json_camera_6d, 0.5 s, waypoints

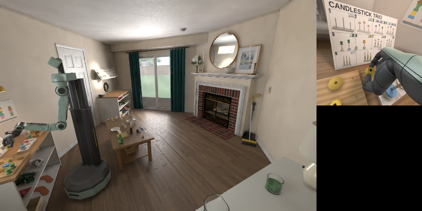R -1555 437 1364, -5 100 -4, -97 -4 26, 13, tips 23 33 129, 24 78 131, 8 53 77, -14 51 68. Base. Camera 853, -4 -96 -29
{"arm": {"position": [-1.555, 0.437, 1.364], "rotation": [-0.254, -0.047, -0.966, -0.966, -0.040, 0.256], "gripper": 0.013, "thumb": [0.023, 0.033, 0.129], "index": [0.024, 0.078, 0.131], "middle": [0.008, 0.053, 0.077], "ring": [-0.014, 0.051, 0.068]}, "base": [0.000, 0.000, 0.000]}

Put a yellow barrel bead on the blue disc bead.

{"arm": {"position": [-1.537, 0.352, 1.428], "rotation": [-0.371, -0.048, -0.927, -0.925, -0.072, 0.374], "gripper": 0.000, "thumb": [0.023, 0.040, 0.125], "index": [0.024, 0.069, 0.127], "middle": [0.008, 0.054, 0.076], "ring": [-0.014, 0.051, 0.067]}, "base": [0.000, 0.000, 0.000]}
